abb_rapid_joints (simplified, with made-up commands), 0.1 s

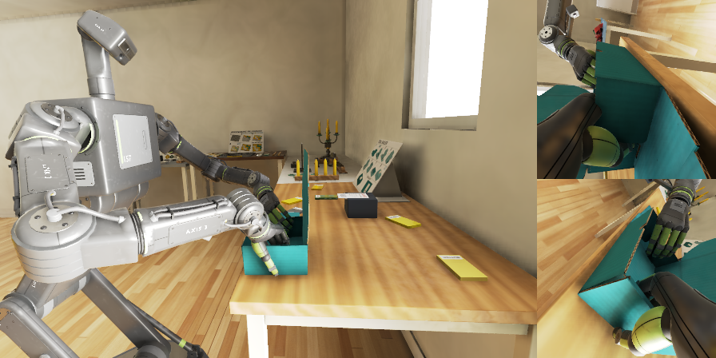R joints 48 43 -61 93 84 -52 -64, 499 -120 19, 33 6 -94, -5 100 4, 29, tips 15 30 125, 21 74 126, 4 73 125, -12 69 122, -27 65 110. L joints 34 44 -53 99 84 -34 -86, 510 102 24, 64 -21 -74, 16 98 -15, 0, tips 14 -45 123, 21 -57 125, 3 -55 126, -13 -54 122, -29 -55 110. Torso joints 395. Base. Camera 571 -756 360, -12 98 -18, 99 11 -4
T_ROB_R: MoveAbsJ [48.0,42.6,-61.0,93.5,83.7,-52.2,-64.1], v10, fine, tool0;
T_ROB_R: g_MoveTo 28.6;
T_ROB_R: Set_thumb [14.8,29.9,124.6];
T_ROB_R: Set_index [21.0,74.0,125.7];
T_ROB_R: Set_middle [4.0,73.0,125.1];
T_ROB_R: Set_ring [-12.4,69.5,121.6];
T_ROB_R: Set_little [-27.3,64.8,109.6];
T_ROB_L: MoveAbsJ [34.3,44.3,-52.6,98.6,84.0,-34.1,-86.0], v10, fine, tool0;
T_ROB_L: g_MoveTo 0.0;
T_ROB_L: Set_thumb [13.5,-45.2,122.6];
T_ROB_L: Set_index [21.2,-57.2,125.4];
T_ROB_L: Set_middle [3.3,-54.8,125.5];
T_ROB_L: Set_ring [-13.4,-53.9,122.5];
T_ROB_L: Set_little [-29.2,-54.9,110.5];
Set_torso [394.6];
Set_base [0.0,0.0,0.0];

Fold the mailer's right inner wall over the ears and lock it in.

T_ROB_R: MoveAbsJ [48.1,42.5,-61.0,93.3,83.7,-52.2,-64.1], v20, fine, tool0;
T_ROB_R: g_MoveTo 0.0;
T_ROB_R: Set_thumb [17.9,59.8,111.6];
T_ROB_R: Set_index [20.0,55.0,120.7];
T_ROB_R: Set_middle [4.0,64.0,122.1];
T_ROB_R: Set_ring [-12.4,66.2,121.0];
T_ROB_R: Set_little [-27.3,69.7,109.6];
T_ROB_L: MoveAbsJ [33.6,44.0,-52.6,97.3,85.3,-33.5,-88.4], v60, fine, tool0;
T_ROB_L: g_MoveTo 0.2;
T_ROB_L: Set_thumb [14.9,-78.7,102.5];
T_ROB_L: Set_index [19.0,-29.9,110.6];
T_ROB_L: Set_middle [5.3,-37.1,114.7];
T_ROB_L: Set_ring [-12.3,-48.4,119.9];
T_ROB_L: Set_little [-26.7,-50.9,109.2];
Set_base [-0.1,0.0,0.0];
